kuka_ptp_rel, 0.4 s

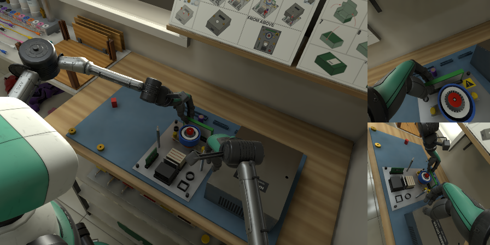R joints 114 52 -88 104 106 -63 -9, 522 -97 168, 0 0 -100, 49 87 0, 11, tips 15 34 125, 24 60 126, 6 60 125, -10 40 66, -21 39 59. L joints 122 45 -115 102 63 -54 97, 631 136 83, 14 -31 -94, -93 -36 -1, 7, tips 14 -33 124, 23 -55 126, 6 -56 125, -10 -43 56, -22 -42 51. Torso joints 186. Base. Camera 174 -356 811, 44 50 -75, 78 -63 4

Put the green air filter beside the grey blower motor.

R: GRIP(11.2)
L: PTP_REL {A1 -0.24, A2 -0.21, A3 -0.01, A4 0.10, A5 -0.39, A6 -0.03, A7 0.49}
L: GRIP(0.0)
